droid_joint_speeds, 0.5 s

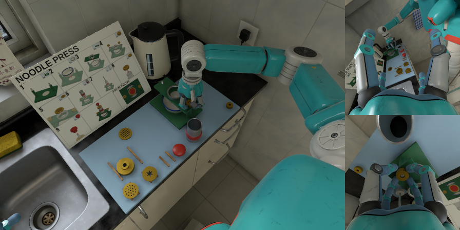R joints 41 64 -39 104 74 -95 42, 438 -366 110, 0 0 -100, 100 -2 0, 31, tips 0 -23 123, 19 0 123, 0 21 122, -20 0 123. L joints 28 42 0 109 -51 85 -120, 364 188 342, -22 -97 -14, -93 16 34, 126, tips 0 73 123, 73 0 123, 0 -73 123, -73 0 123. Torso joints 494. Base. Camera 158 40 771, 37 -41 -83, -76 -65 -1

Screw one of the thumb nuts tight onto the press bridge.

[0.00, 0.00, 0.00, 0.00, 0.01, 0.00, -0.12, 0.94, 0.000, 0.029, -0.013, -0.042, 0.000, -0.023, 0.000, -0.039, -0.019, 0.040, 0.000, -0.021, 0.00, 0.00, 0.00, 0.00, 0.00, 0.00, 0.00, 0.00, 0.000, 0.000, 0.000, 0.000, 0.000, 0.000, 0.000, 0.000, 0.000, 0.000, 0.000, 0.000, 0.000, 0.000, 0.000, 0.000]
